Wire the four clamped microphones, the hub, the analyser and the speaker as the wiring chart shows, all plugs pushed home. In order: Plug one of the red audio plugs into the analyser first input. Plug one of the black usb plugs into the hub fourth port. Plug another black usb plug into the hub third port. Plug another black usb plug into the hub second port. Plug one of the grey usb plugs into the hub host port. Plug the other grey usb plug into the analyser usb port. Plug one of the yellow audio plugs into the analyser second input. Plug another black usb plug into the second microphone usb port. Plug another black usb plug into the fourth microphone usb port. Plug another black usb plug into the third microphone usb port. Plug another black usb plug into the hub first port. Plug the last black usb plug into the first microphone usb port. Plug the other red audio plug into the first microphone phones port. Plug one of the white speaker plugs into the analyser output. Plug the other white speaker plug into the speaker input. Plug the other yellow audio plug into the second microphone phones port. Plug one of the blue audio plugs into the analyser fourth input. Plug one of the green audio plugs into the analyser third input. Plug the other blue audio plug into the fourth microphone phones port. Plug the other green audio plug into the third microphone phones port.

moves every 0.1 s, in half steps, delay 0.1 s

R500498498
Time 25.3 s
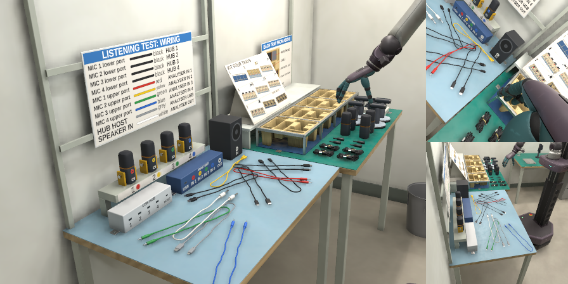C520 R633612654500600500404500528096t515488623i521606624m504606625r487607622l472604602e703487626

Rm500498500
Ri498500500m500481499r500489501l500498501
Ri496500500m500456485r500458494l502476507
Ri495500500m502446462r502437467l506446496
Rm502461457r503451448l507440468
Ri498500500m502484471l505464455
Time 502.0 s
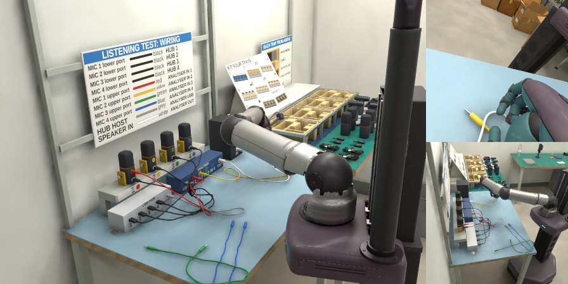C520 R561672630514598510554501416008t517530607i518563608m506544574r490540566l479540559e513606562

R531542510498504500500
R525542507
R515536505
R506524501500502500500
R502514498
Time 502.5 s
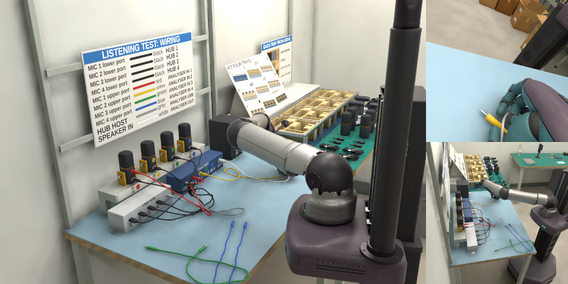C520 R565679632515598509552500415008t517530607i518563608m506544574r490540566l479540559e518611566

hold
hold
Rt500505500i500495500
hold
Ri500495500
Ri501494500
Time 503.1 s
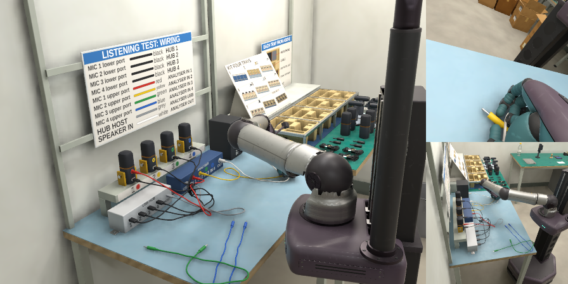C520 R566681632515598509552500414002t517534607i518559608m506544574r490540566l479540559e519612567

Rt500501500
Rt500498499i500499499
Rt501505496i501494495m500500498r500500499l500500499
Rt502512493i502489492m500500497r500500497l500500497
Rt502516491i503486491m500500497
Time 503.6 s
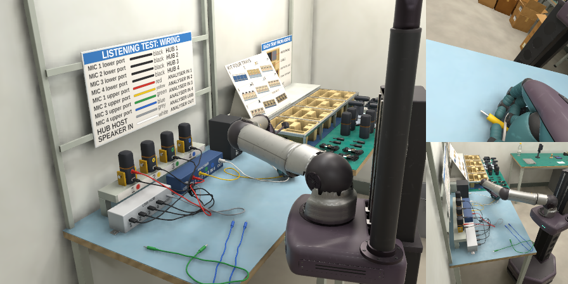C520 R566681632515598509552500414000t517535606i519556607m506544574r490540566l479540559e519612567

R502494498t502514492m500500497r500500497l501501498
R502490498t502515492i502485491m500500497r500500497l501501498
R502480498m500500497l501501498
R500470498m500500497r500500497l500500498
R500458498m500500497l500500498
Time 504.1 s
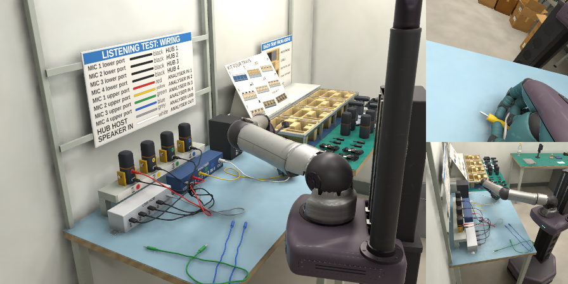C520 R566680632515598509552500414000t517537605i519554607m506544569r490540561l479541555e519611567

R500450498m500500497r500501497l500500498
R502458498
Rm500501498r499501498l500501498
hold
hold
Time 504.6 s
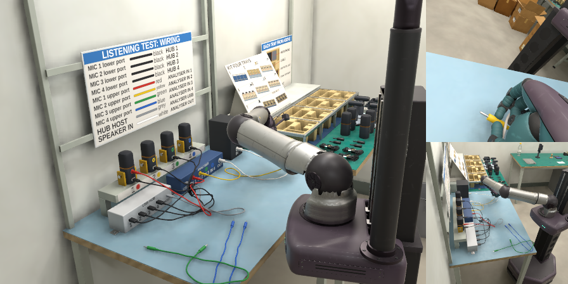C520 R566672632515598509552500414000t517537605i519554607m506544564r490541557l479541552e518607566

Rm500500499r500501499
hold
R510498492500504500500
R526500485500510502500e504504501
R546502475502518502500
R566502467502524500500
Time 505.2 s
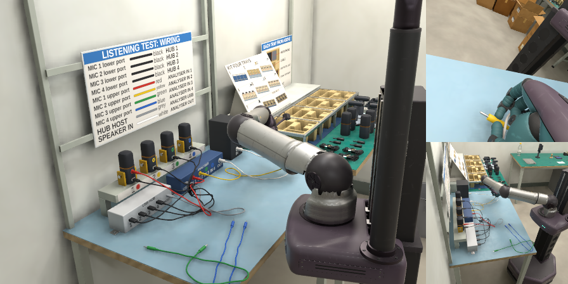C520 R567672631515598508550500413000t517537605i519554607m506545563r490542556l478542551e519607566

R578502459500530500500
R580502451500532500500
R571504441500530500500
R556504428500526500500
R533502417500518500500e471488480
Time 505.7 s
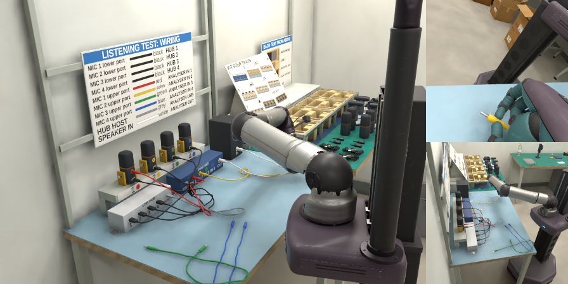C520 R581673623516599506533500405000t517537605i519554607m506545563r490542556l478542551e522606569

R506500409e448488463
R484498407500500500500e433488449
R465496411500494500500
R454496415500486500500
R445494419498480500500
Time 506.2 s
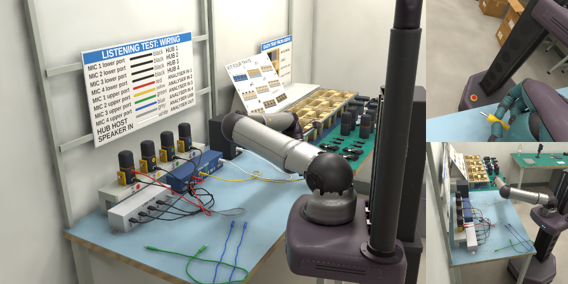C520 R582673606516599505527501404000t517537605i519554607m506545563r490542556l478542551e512603561

R438490424498474500500
R433486431500468500500
R429484438500462500500e426478393
R424482443500458498500e430484385
R421482449500454498500
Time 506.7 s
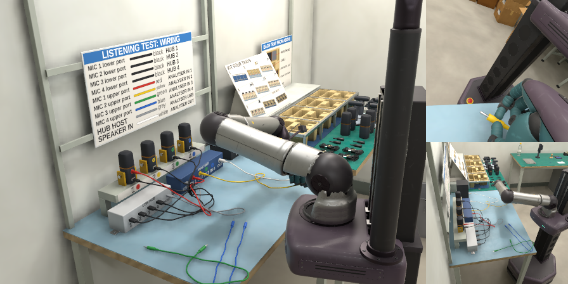C520 R570671592515599508544501410000t517537605i519554607m506545563r490542556l478542551e497598543

R418480450500452500500
R420480453498450500500
R419480455498450500500
R425482458500454500500
R434482464500460500500
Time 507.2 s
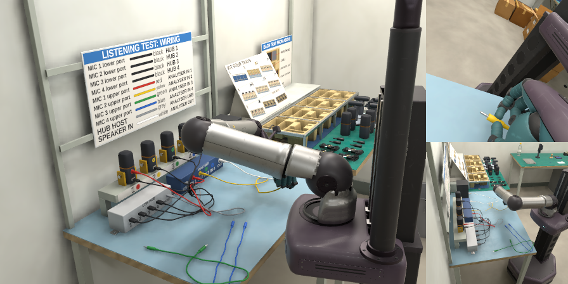C520 R553668582512599513571500430000t517537605i519554607m506545563r490542556l478542551e486593518

R451486471500470500500
hold
hold
R498498498500496500500
hold
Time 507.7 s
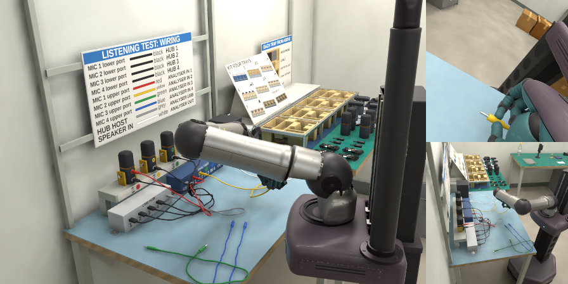C520 R544665577509598515584500445000t517537605i519554607m506545563r490542556l478542551e484590504

hold
R488490500500492500500
R474480499500482500500
R453466499500468500500t504515492i504485489r500501500
R437454497500456500500
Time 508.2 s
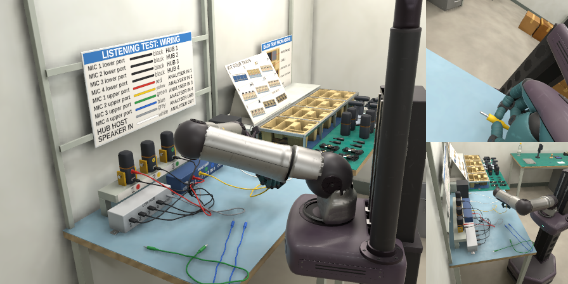C520 R542664577509598515586500449000t517537605i519554607m506545563r490542556l478542551e484589501

R423444496500446500500e512470413
R411436494500440500500
R405432495500434500500
R399432495500432500500
R396436499500432500500
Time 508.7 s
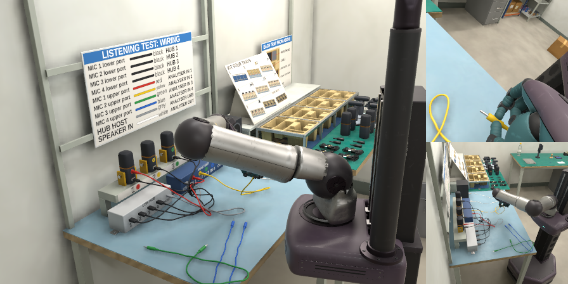C520 R526653576503598517599500483000t519537605i519554607m506545563r490543556l478542551e487583484

R391442504500432500500
R388452509500432500500
R382462517500430500500
R377472522500430500500
R372478525500430500500e512482490
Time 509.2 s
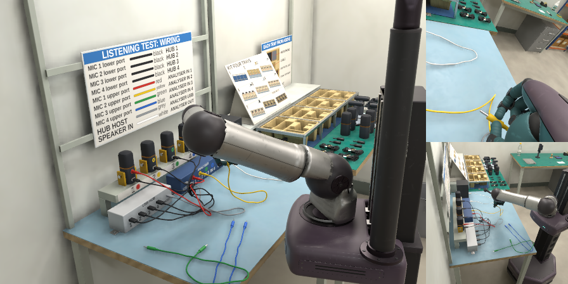C520 R501642578494599516594500535000t519537605i519554607m506545563r490543556l478542551e494574471

R368484528502432502500e507486504
R365492531500432502500e503488517
R365504542500436502500
R365516550500442500500
R376528556500456500500
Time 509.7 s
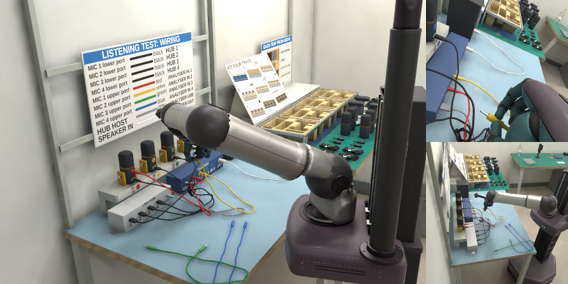C520 R476640583488599512570500571000t519537605i519554607m506545563r490543556l478542551e494572473

R390536559498468500500
R409534555
R426528550500490500500
R445520540
R461512529500498502500
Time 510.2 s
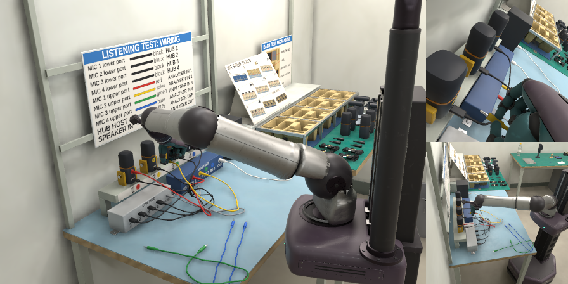C520 R454645593487599508553500585000t519537605i519554607m506545563r490543556l478542551e489578487

R478508518
R490502508
hold
hold
hold
